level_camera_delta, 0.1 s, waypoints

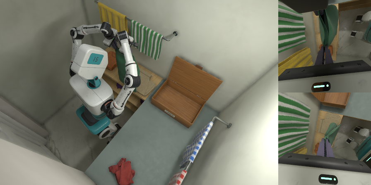R -25 981 938, 18 94 29, -48 34 -81, 4. L -145 983 1011, 17 94 29, -48 34 -81, 5. Base. Camera 2303, 4 86 51, 100 -5 0

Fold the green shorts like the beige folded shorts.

R500500500500499500497 L500500500500499500495 B501500516
